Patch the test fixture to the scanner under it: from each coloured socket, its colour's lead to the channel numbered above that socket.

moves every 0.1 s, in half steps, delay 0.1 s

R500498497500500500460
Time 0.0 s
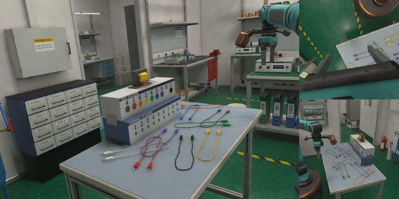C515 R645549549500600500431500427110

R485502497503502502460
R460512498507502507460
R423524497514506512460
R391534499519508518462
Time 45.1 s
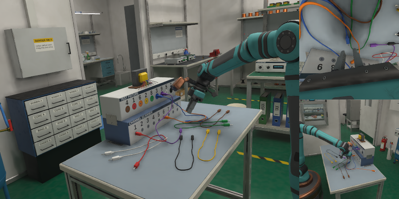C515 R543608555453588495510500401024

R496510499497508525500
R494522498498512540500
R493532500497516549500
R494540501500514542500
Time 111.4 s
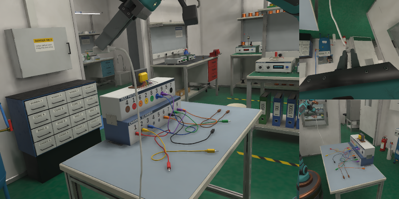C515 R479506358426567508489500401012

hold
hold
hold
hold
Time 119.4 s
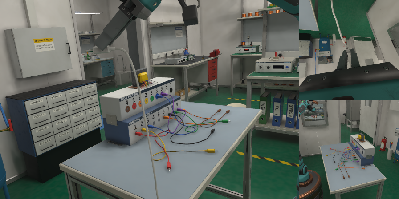C515 R479506358426567508489500401012

hold
hold
hold
hold
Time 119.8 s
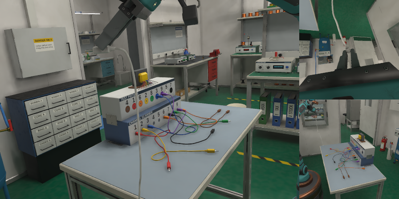C515 R479506358426567508489500401012

hold
R503472510500502500500
R502442521500504500500
R498410545500508500500
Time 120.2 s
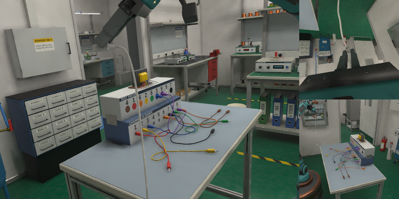C515 R479503359426567508489500401012

R493394569500512500500
R487396598500514500500
R481412621502514501500
R476434638502514501500
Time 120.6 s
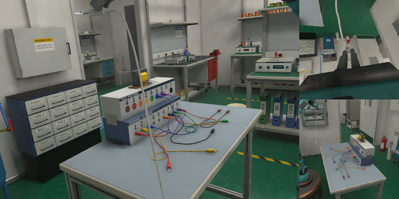C515 R477488369427568512483499401012

R472452647502514501500
R470470650502516501500
R466484652502516501500
R468496653502516501500
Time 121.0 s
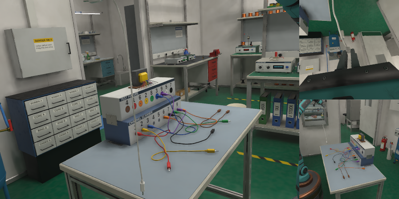C515 R471478398429568519474500403012

R469506655502514501500
R475516654502514501500
R480526653502514501500
R493538652502514501500
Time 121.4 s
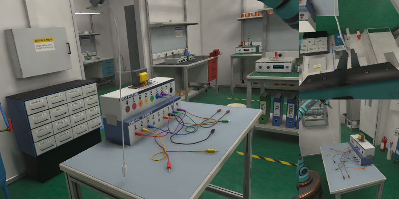C515 R465480425431568525466500406012

R507548649502514501500
R528556644500514500500
R545562637501514498500
R561566629501514498500
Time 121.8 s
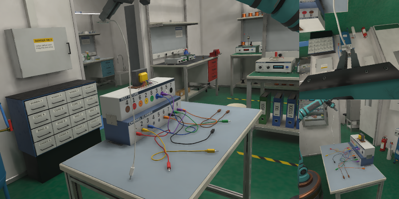C515 R466489451433568530458499409012

R571570621501512498500
R577576616500512500500
R581582611502512501500
R583586605500510500500
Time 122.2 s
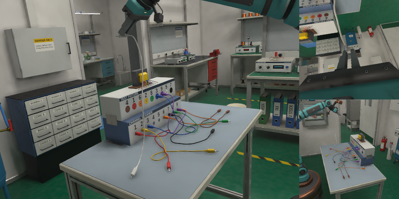C515 R478501473435568535452499412012

R582590599501510498500
R580596595501510498500
R577602591501508498500
R575608588501508498500
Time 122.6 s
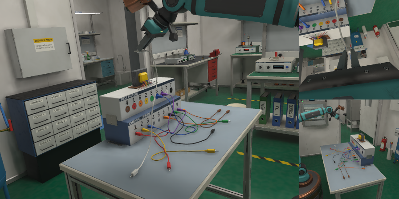C515 R491518491437567539447500415012

R570612584501508498500
R564618579500508500500
R559620576500506500500
R551626573500506500500
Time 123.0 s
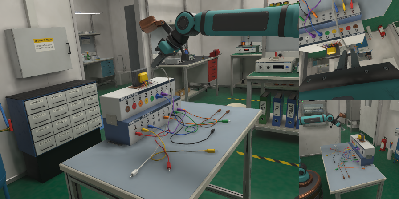C515 R503538507439567541444499417012

R545630568
R533636565501504498500
R525638562
R512640560
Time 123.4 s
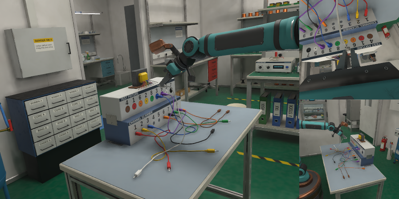C515 R510562519440567543442500419012

R502638560
R494636567
R492632570
R498626562
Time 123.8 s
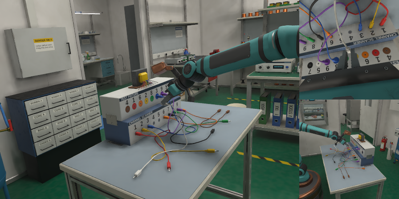C515 R510587531440567543441500419012

R504614547
R510592527
R508568513
R507538505
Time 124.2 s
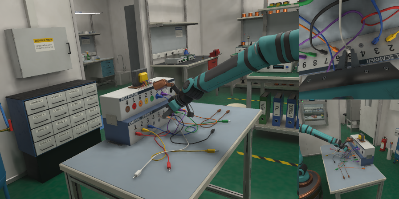C515 R511607539440567543441500419012

hold
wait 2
R500498497
hold
hold
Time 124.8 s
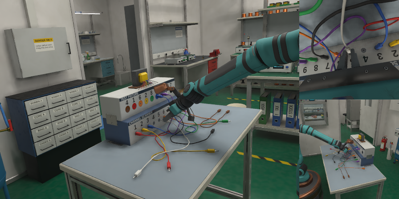C515 R511610539440568543441500419012

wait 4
R500498497
hold
hold
hold
R493496503500502500500
